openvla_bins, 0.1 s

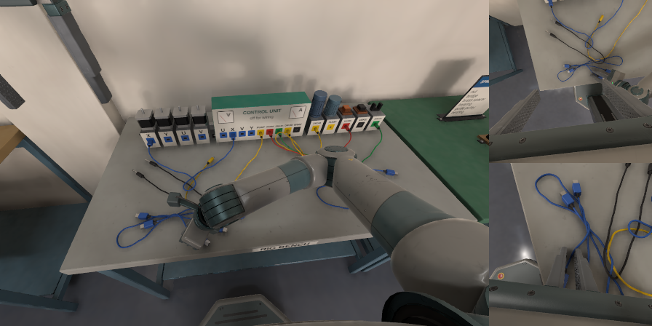R -167 198 582, -47 44 76, 33 -71 62, 16. L -301 -108 317, 0 66 75, 99 -9 8, 128. Base. Camera 591, 0 -66 -75

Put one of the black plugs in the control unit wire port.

128 125 125 128 128 128 32 128 128 128 128 128 128 255 128 128 128
